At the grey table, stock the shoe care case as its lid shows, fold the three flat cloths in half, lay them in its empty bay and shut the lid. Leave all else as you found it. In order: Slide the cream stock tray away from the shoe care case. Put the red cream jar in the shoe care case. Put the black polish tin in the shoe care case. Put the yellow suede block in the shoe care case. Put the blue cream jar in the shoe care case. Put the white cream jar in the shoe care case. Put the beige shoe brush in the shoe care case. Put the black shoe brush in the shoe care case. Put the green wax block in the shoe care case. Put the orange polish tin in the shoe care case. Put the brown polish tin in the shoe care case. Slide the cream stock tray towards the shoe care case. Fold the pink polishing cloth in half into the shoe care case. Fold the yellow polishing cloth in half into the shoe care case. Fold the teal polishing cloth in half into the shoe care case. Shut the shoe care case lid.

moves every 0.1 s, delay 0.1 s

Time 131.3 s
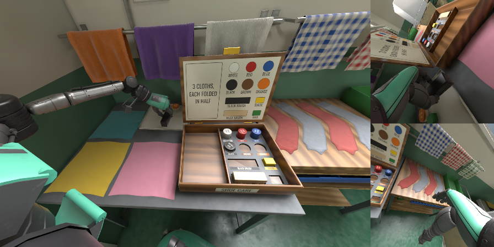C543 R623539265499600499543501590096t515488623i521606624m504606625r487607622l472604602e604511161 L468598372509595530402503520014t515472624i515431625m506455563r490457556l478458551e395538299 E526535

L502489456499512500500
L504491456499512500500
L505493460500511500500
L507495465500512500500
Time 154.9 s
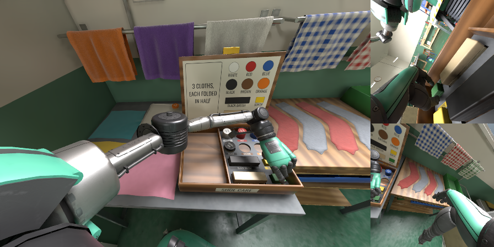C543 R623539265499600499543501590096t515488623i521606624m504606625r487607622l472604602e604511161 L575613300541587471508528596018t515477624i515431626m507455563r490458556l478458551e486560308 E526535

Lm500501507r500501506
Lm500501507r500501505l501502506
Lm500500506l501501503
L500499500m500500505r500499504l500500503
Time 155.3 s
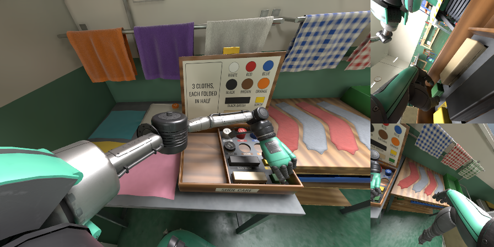C543 R623539265499600499543501590096t515488623i521606624m504606625r487607622l472604602e604511161 L575613300541587471508528596019t515477624i515430626m507457570r490460561l478460555e486560308 E526535

L500494500m500500502l500500502
L500488501m500500502
L499481503r500500502
L499478503t500501500i500499500l500500501
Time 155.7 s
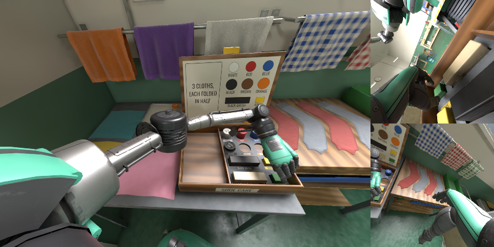C543 R623539265499600499543501590096t515488623i521606624m504606625r487607622l472604602e604511161 L575609301541587472508528596019t515477624i515430626m507457573r490459564l478460558e486559309 E526535

L498478503500496501500r500501501
L496480505501492501500i500498500r500501501
L490481507501488502500i500499500l501501501e469493517
L483482508501485502500t501502500i500499500e459492519
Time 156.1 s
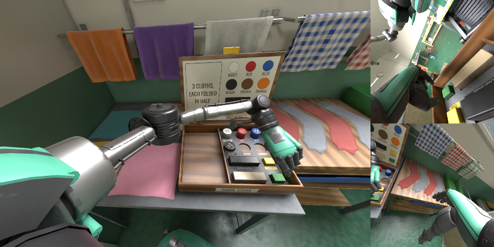C543 R623539265499600499543501590096t515488623i521606624m504606625r487607622l472604602e604511161 L573601303542587476500527596020t515478624i515428626m507457574r490460566l478460559e481556312 E526535

L475484509501483503500e452492518
L470485509501483503500t500502500i500498500e449492515
L468487509501484502500e449492511
L467489510502484502500t500501500
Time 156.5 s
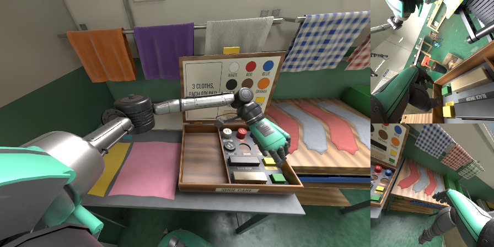C543 R623539265499600499543501590096t515488623i521606624m504606625r487607622l472604602e604511161 L563594307543590488475524594023t515480624i515427626m507457574r490460566l479461559e462553320 E526535

L468492511501484503500t500501500
L470495511501484503500t500502500i500499500
L472497511500484503500
L473498511499484502500t500502500i500498500e463491495
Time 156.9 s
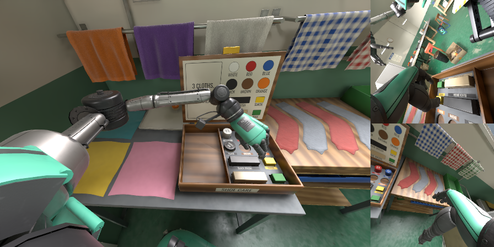C543 R623539265499600499543501590096t515488623i521606624m504606625r487607622l472604602e604511161 L549591312541591501452521585025t515481624i515426626m507457574r490460566l479461559e442549322 E526535

L473498512498484502500e466489494
L473498512498484502500i500498500
L473499512498484503500t500501500
L473499513499483503500t500502500
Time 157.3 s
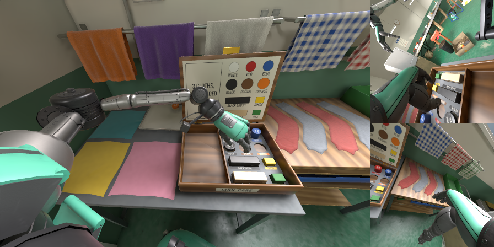C543 R623539265499600499543501590096t515488623i521606624m504606625r487607622l472604602e604511161 L538590317537592508433521571027t515482624i515424626m507457574r490460566l479461559e426545319 E526535

L472499513499483503500
L472499514498484502500t500502500i500499500
L472499514498484502500
L471499514499484503500i500498500
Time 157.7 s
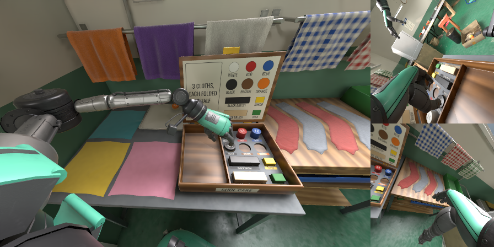C543 R623539265499600499543501590096t515488623i521606624m504606625r487607622l472604602e604511161 L526590323531594514417520552029t515484624i515423626m507457574r490460566l479461559e413542314 E526535

L471499515499484503500t500501500
L471500515498483503500t500502500i500498500
L470500515498483502500
L469500515498484502500t500502500i500498500
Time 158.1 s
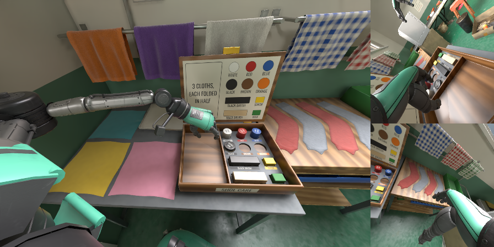C543 R623539265499600499543501590096t515488623i521606624m504606625r487607622l472604602e604511161 L513590330524595519406518529032t515485624i515421626m507457574r490460566l479461559e402540306 E526535

L468500515498484501500
L466500515498483501500t500502500i500498500
L464500515498483501500
L463501516498484501500t500502500i500498500
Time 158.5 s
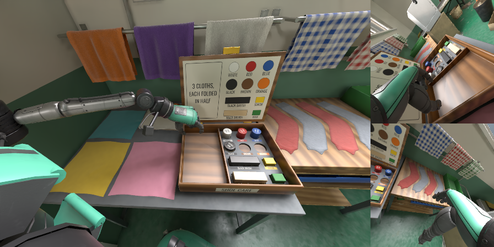C543 R623539265499600499543501590096t515488623i521606624m504606625r487607622l472604602e604511161 L499590336518596521402517504034t515487624i515419626m507457574r490460566l479461559e392538297 E526535

L462502516498484500500
L462502517498483500500t501502500i500498500
L463501517498483501500
L464501518498483501500t500503500i500498500
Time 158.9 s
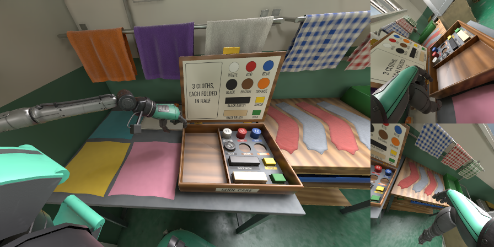C543 R623539265499600499543501590096t515488623i521606624m504606625r487607622l472604602e604511161 L482591343512597522403517480037t515489624i515417626m507457574r490460566l479461559e385536286 E526535

L466502519498484501500t500502500e492499484
L469502519498484500500t500502500i500498500e494501488
L472502520498483500500e496501491
L475502521498483500500t500502500i500498500
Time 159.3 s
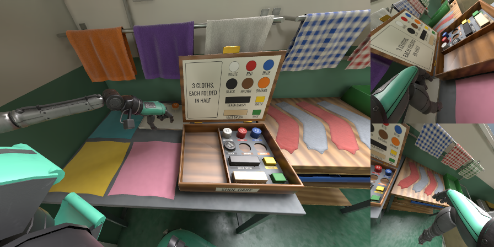C543 R622539265499600499543501590096t515488623i521606624m504606625r487607622l472604602e604511161 L468591351507598521411516457040t515491624i515415626m507457574r490460566l479461559e381535278 E526535

L479505522498483501500
L482504524498483500500
L484505527499484499500
L485507530499484499500
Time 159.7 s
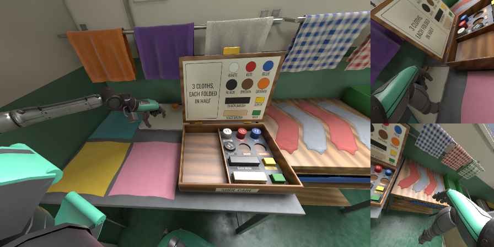C543 R623539265499600499543501590096t515488623i521606624m504606625r487607622l472604602e604511161 L459593361502598518425514435043t515493624i515414626m507457574r490460566l479461559e381535278 E526535

L486509533499483499500
L487510535499483499500
L488512536500483499500
L490511534500484499500
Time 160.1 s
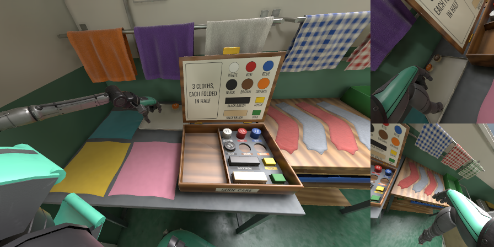C543 R623539265499600499543501590096t515488623i521606624m504606625r487607622l472604602e604511161 L453597375500599517443514419043t515493624i515414626m507457574r490460566l479461559e384536285 E526535

L495507522500490499500
hold
hold
L500499499
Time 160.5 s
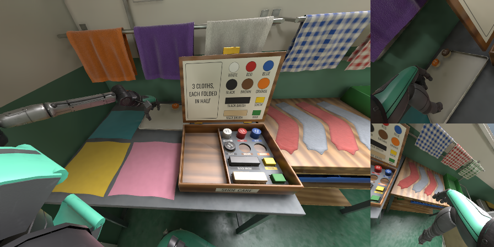C543 R623539265499600499543501590096t515488623i521606624m504606625r487607622l472604602e604511161 L451600383499599517454514412043t515493624i515414626m507457574r490460566l479461559e388537290 E526535

L499500502500499501500i500499500
L498505515500493500500
L497509529499487499500
L499511534499485499500
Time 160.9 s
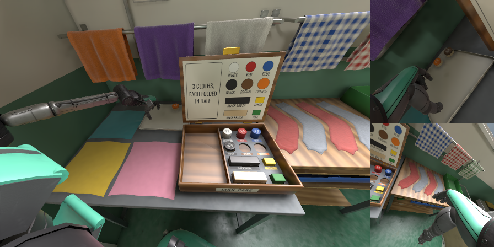C543 R623539265499600499543501590096t515488623i521606624m504606625r487607622l472604602e604511161 L450601387498599516460514410043t515493624i515413626m507457574r490460566l479461559e389538292 E526535

L503509534499486499500
L513508533500488499500e528505529
L523507532501491499500
L532506532501492499500
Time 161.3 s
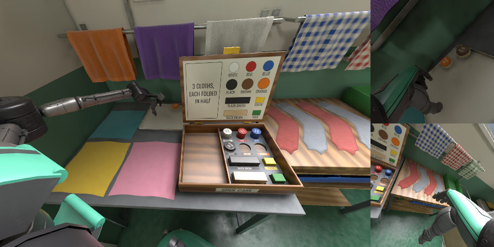C543 R623539265499600499543501590096t515488623i521606624m504606625r487607622l472604602e604511161 L454605401497599514478513403043t515493624i515413626m507457574r490460566l479461559e399540303 E526535

L537507530500492499500
L537507528500492499500
L532508525500492499500
L525510522500494499500
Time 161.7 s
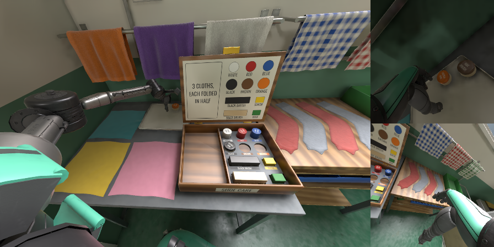C543 R623539265499600499543501590096t515488623i521606624m504606625r487607622l472604602e604511161 L468608414497599513489513401043t515493624i515413626m507457574r490460566l479461559e416544315 E526535

L517512519499497500500
L510511514499499500500
L506508509
L503504504500500500500
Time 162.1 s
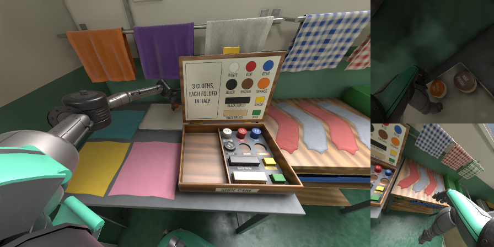C543 R623539265499600499543501590096t515488623i521606624m504606625r487607622l472604602e604511161 L474613421497599511494511401043t515493624i515413626m507457574r490460566l479461559e430548320 E526535

hold
hold
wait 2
L500502501t500499500
L501504502t500494500i500504500m500500499r500500499
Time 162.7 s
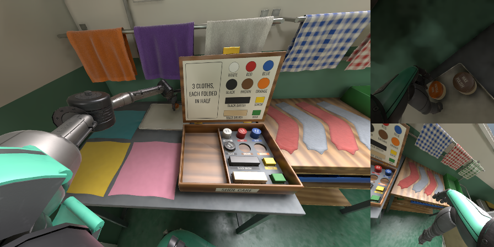C543 R623539265499600499543501590096t515488623i521606624m504606625r487607622l472604602e604511161 L475614421497599511493511401043t515493624i515413626m507457574r490460566l479461559e433548320 E526535

L502505502t500498500i500501500m499500500r500499500
L502504502t500497500i500504500r500499500
Lt500496500i500503500r499500500
Lt501489499i501511499m500500498r500500498l500500498
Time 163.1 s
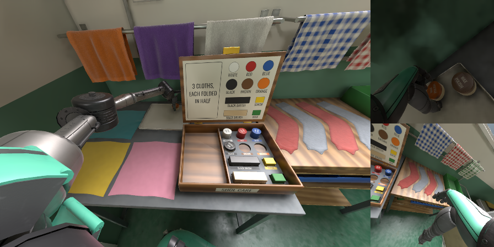C543 R623539265499600499543501590096t515488623i521606624m504606625r487607622l472604602e604511161 L475616422497599511494511401039t515490624i515415626m506457574r490459566l479461559e435550320 E526535

Lt500501500i500499500m501500500r500501500l500500501
Lt500495500i500506500r500500499l501500500
Lt500488499i501512499m500500498r500500498l500499498
Lt501478496i502522496m500500497r500500497l501500497
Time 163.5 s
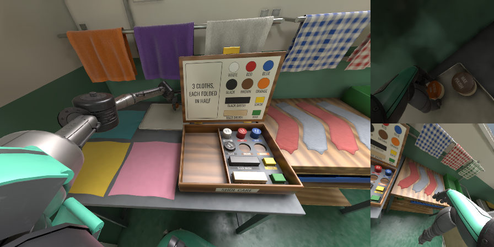C543 R623539265499600499543501590096t515488623i521606624m504606625r487607622l472604602e604511161 L475616422497599511493511401032t515486624i515420626m507457573r490460565l479461559e435550321 E526535

Lt501480496i502519496r500500497l501500497
Lt502479495i502521495m500500497r500500497l501499498
Lm500500497r500500497l500500498
Lm500500497l500500498
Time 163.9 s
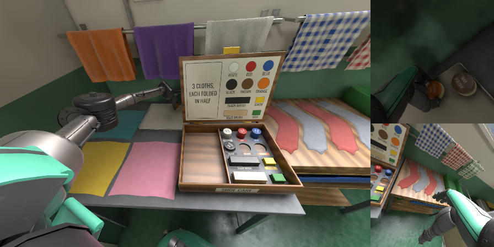C543 R623539265499600499543501590096t515488623i521606624m504606625r487607622l472604602e604511161 L475616422497599511493511401025t515481624i516425625m506457570r490460561l479460556e435550320 E526535

Lt501480496m500500497r500499497l500500498
hold
Lm500500497r500499497l500499498
hold
L499498498e497495500
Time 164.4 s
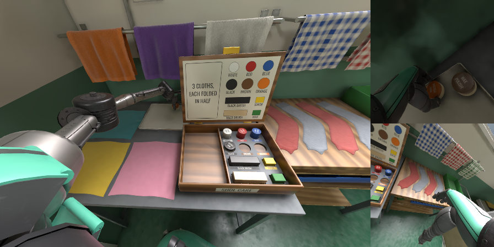C543 R623539265499600499543501590096t515488623i521606624m504606625r487607622l472604602e604511161 L475616422497599511494511401025t515481624i516425625m506457565r490459558l478460553e435550320 E526535

L498494495m500499498r500499499l500499499
L494490491
L489488486
L483487482500501500500m500499499r499499499
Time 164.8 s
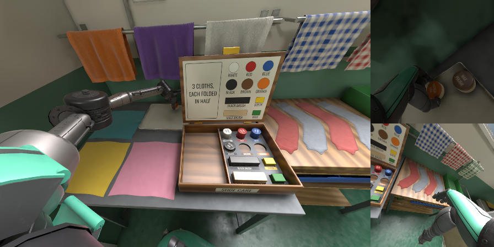C543 R623539265499600499543501590096t515488623i521606624m504606625r487607622l472604602e604511161 L474613420497599512493511401026t515481624i516425625m506456563r490458556l478459551e431547320 E526535

L475487479500502500500
L467489476499502500500
L463490474499502500500
L464491472
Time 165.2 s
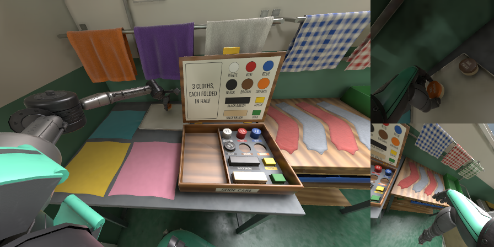C543 R623539265499600499543501590096t515488623i521606624m504606625r487607622l472604602e604511161 L463608410497599512491512401026t515481624i516425625m506455562r490458556l478458551e415544315 E526535

L468492470500502500500
L478491467499503500500
L488490465499503500500
L497489462
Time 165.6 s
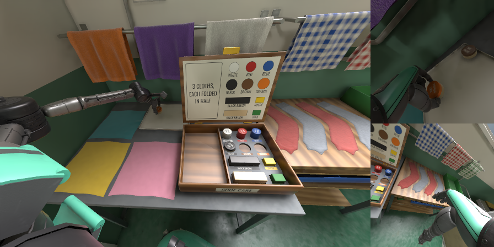C543 R623539265499600499543501590096t515488623i521606624m504606625r487607622l472604602e604511161 L451604397498599512488512401026t515481624i516425625m506455562r490458556l478458551e399541304 E526535

L502489459499502500500
L505488457499503500500
L507488455
L509489455499502500500
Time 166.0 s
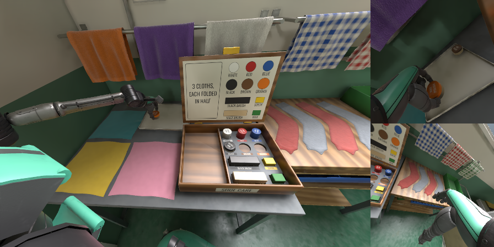C543 R623539265499600499543501590096t515488623i521606624m504606625r487607622l472604602e604511161 L452600380498599512485512402026t515481624i516425625m506455562r490458556l478458551e390538293 E526535

L510490457499503500500t503479496i502520496r500499500
L512491461499503500500
L514493465499503500500
L516495470
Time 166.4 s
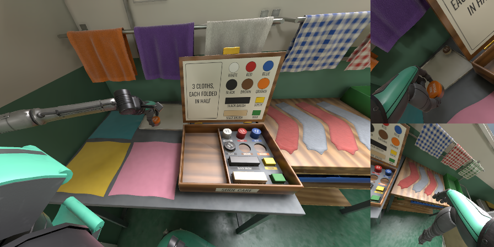C543 R623539265499600499543501590096t515488623i521606624m504606625r487607622l472604602e604511161 L457596362499599512482512402026t516481624i516424625m506455562r490457556l478458551e384536285 E526535

L518496475499502500500
L522496478500502500500
L528496479500503500500
L533497480
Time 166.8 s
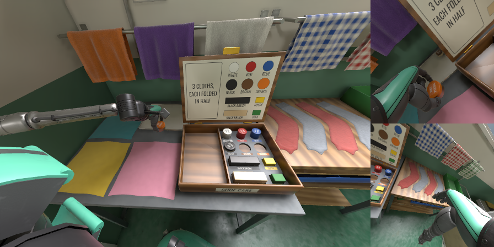C543 R623539265499600499543501590096t515488623i521606624m504606625r487607622l472604602e604511161 L466594352499599512479512403026t516481624i516424625m506455562r490457556l478458551e384535284 E526535

L537498481499502500500
L540498481499502500500e521505531
L543498482500503500500t501480495e527503534
L544497484
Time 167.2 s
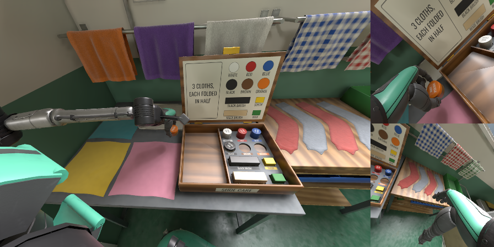C543 R623539265499600499543501590096t515488623i521606624m504606625r487607622l472604602e604511161 L482593343499599512476511404026t516481624i516424625m506455562r490457556l478458551e391538295 E526535

L545498485500502500500
L546498488499502500500
L545499490500503500500
L544499492500503500500
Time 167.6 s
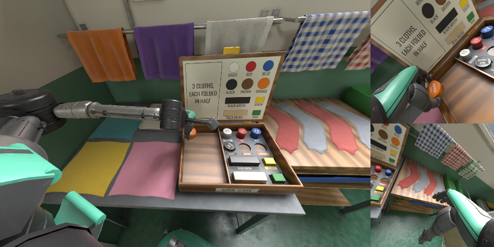C543 R623539265499600499543501590096t515488623i521606624m504606625r487607622l472604602e604511161 L501592338500599511473511404026t516481624i516424626m506455562r490457556l478458551e406540310 E526535

L542499494e543502521
L543500496500502499500e543500518
L544501496
L546502496500502500500
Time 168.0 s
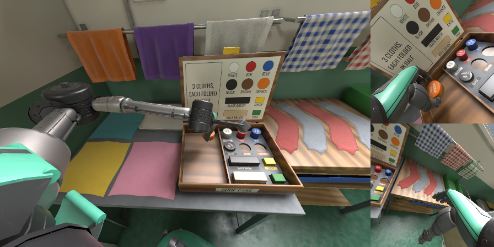C543 R623539265499600499544501590096t515488623i521606624m504606625r487607622l472604602e604511161 L519592336500599512470511405026t516481624i516424626m506455562r490457556l478458551e425541319 E526535

L548501496500502500500
L548503496500503500500e547503505
L547504496e546502501
L546504497501502499500e544503498
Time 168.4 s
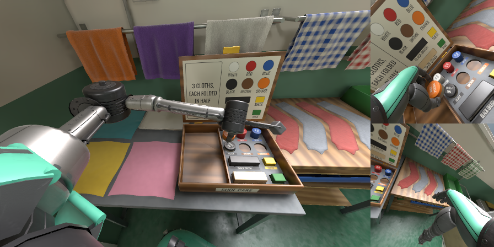C543 R622539265499600499544501590096t515488623i521606624m504606625r487607622l472604602e604511161 L540593334500599511467510406026t516481624i516424626m506455562r490457556l478458551e445543323 E526535

L545505497501502499500e542504496
L542507497500502499500e538504494
L538507497500502499500
L533507497500503499500
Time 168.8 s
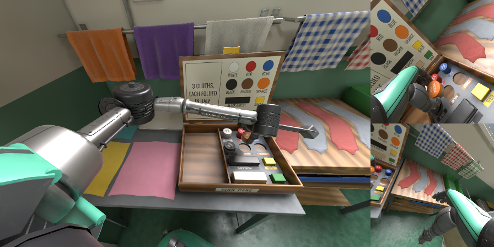C543 R622539265499600499543501590096t515488623i521606624m504606625r487607622l472604602e604511161 L558596333500599511464511407026t516481624i516424626m506455562r490457556l478458551e464545321 E526535

L528508498t500480495i502521495
L523509500
L519511501501501500500
L513510501
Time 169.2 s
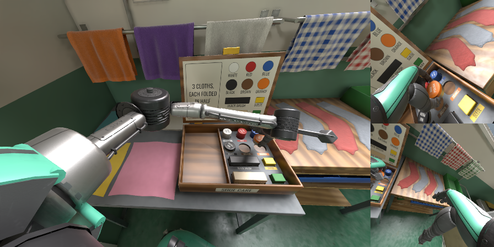C543 R623539265499600499543501590096t515488623i521606624m504606625r487607622l472604602e604511161 L570600332501599511462511408026t515481624i515425625m506455562r490457556l478458551e475547317 E526535

L506505500
L500501500500500499500
L499499500
hold
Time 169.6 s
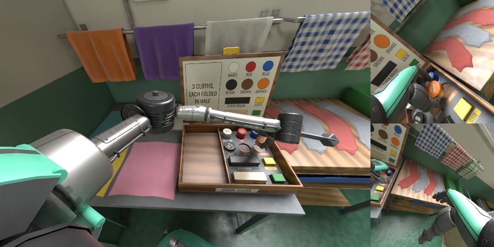C543 R623539265499600499543501590096t515488623i521606624m504606625r487607622l472604602e604511161 L572602332501599512462511408026t515481624i515425625m506455562r490457556l478458551e478549316 E526535

hold
L505509502
L509518504
L508519504e509505495
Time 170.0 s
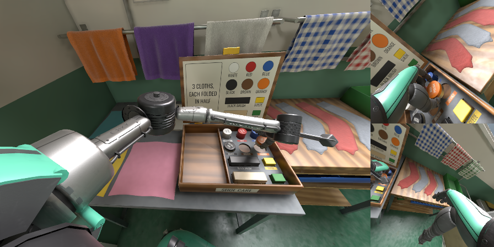C543 R623539265499600499543501590096t515488623i521606624m504606625r487607622l472604602e604511161 L574605333501599512461511408026t515481624i515425625m506455562r490457556l478458551e479549316 E526535

L505513503
L502506501
L500502500
hold
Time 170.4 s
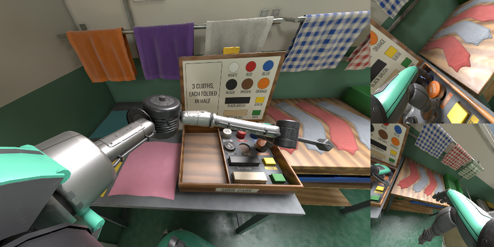C543 R623539265499600499543501590096t515488623i521606624m504606625r487607622l472604602e604511161 L576610334501599511461511408026t515481624i515425625m506455562r490457556l478458551e481551314 E526535

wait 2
L500501500
L500503500
L500504500
L500505500
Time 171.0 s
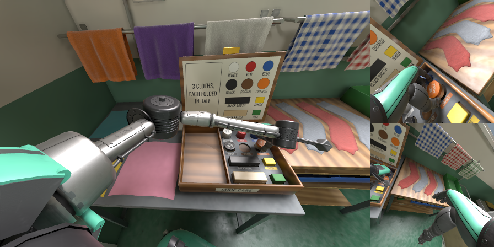C543 R623539265499600499543501590096t515488623i521606624m504606625r487607622l472604602e604511161 L576610334501599511461511408026t515481624i515425625m506455562r490457556l478458551e481551314 E526535

L500505500t503480496i502520496
L500505500
L500505500
L500505500
